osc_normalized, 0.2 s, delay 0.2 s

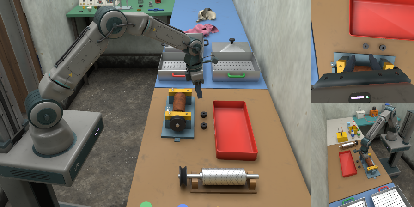R 579 367 973, 16 2 -99, 24 -97 2, 42. Camera 646 -730 1647, -20 81 -55, 98 20 -5

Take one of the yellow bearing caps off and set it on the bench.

[-0.245, 0.113, -0.001, 0.019, -0.084, -0.054, 0.24]
